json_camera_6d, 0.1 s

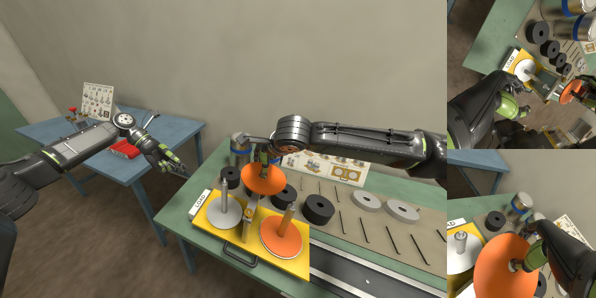R 129 61 518, 0 80 60, -1 -60 80, 52, tips 15 12 124, 24 79 125, 7 79 125, -10 42 56, -22 42 51. L -149 53 509, 83 42 -37, -7 -57 -82, 35, tips 15 -22 125, 24 -72 125, 7 -72 125, -10 -40 66, -21 -39 60. Base. Head 0 34. Camera 621, 0 -82 -57
{"right": {"position": [0.129, 0.061, 0.518], "rotation": [-1.000, 0.001, -0.009, -0.007, -0.600, 0.800], "gripper": 0.052, "thumb": [0.015, 0.012, 0.124], "index": [0.024, 0.079, 0.125], "middle": [0.007, 0.079, 0.125], "ring": [-0.010, 0.042, 0.056], "little": [-0.022, 0.042, 0.051]}, "left": {"position": [-0.149, 0.053, 0.509], "rotation": [0.557, -0.701, 0.445, -0.071, -0.575, -0.815], "gripper": 0.035, "thumb": [0.015, -0.022, 0.125], "index": [0.024, -0.072, 0.125], "middle": [0.007, -0.072, 0.125], "ring": [-0.010, -0.040, 0.066], "little": [-0.021, -0.039, 0.060]}, "base": [0.000, 0.000, 0.000], "head": [0.001, 0.600]}

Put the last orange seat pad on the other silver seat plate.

{"right": {"position": [0.078, 0.057, 0.518], "rotation": [-0.999, -0.024, 0.028, 0.036, -0.599, 0.800], "gripper": 0.037, "thumb": [0.017, 0.039, 0.119], "index": [0.023, 0.065, 0.123], "middle": [0.006, 0.066, 0.122], "ring": [-0.010, 0.042, 0.056], "little": [-0.021, 0.042, 0.051]}, "left": {"position": [-0.134, 0.055, 0.512], "rotation": [0.478, -0.675, 0.563, -0.051, -0.661, -0.749], "gripper": 0.036, "thumb": [0.015, -0.021, 0.125], "index": [0.023, -0.072, 0.125], "middle": [0.007, -0.073, 0.125], "ring": [-0.010, -0.040, 0.067], "little": [-0.021, -0.039, 0.060]}, "base": [0.000, 0.000, 0.001], "head": [0.003, 0.600]}
